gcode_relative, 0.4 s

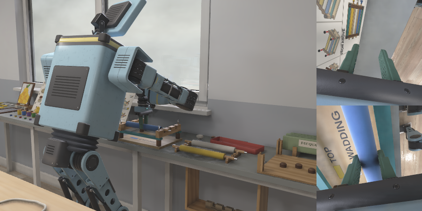R 352 -72 858, 0 -1 -100, -100 3 0, 33. L 400 299 932, 0 0 -100, -100 3 0, 40. Base. Camera -1097 -1169 1274, 81 56 -16, 57 -82 1

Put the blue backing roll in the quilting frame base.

T1 G91 G1 X-0.3 Y-0.1 Z-3.2 A0.0 B0.0 C-0.2 S44.7
